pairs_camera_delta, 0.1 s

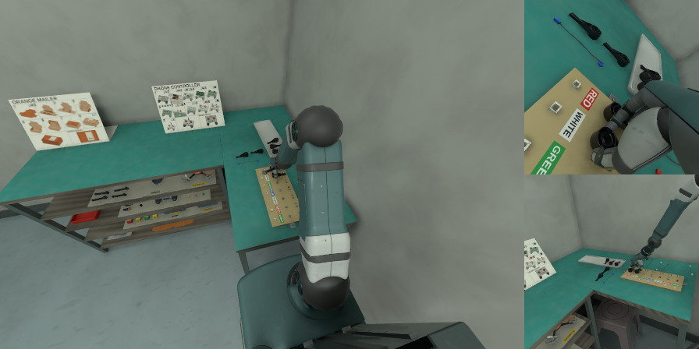R 68 -2 951, 5 66 75, -17 -73 66, 14, tips 15 27 124, 15 67 125, 7 44 67. Base. Head -14 49. Camera 746, 0 -66 -75

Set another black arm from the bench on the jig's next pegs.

position x=+0 y=+0 z=+0 rotation rx=+0.1 ry=+0.2 rz=-0.1 grip=-14 thumb thumb_x=+1 thumb_y=+5 thumb_z=-1 index index_x=+0 index_y=-5 index_z=-1 middle middle_x=+0 middle_y=+0 middle_z=+0 | base forward=+0 left=+0 turn_left=+0.0
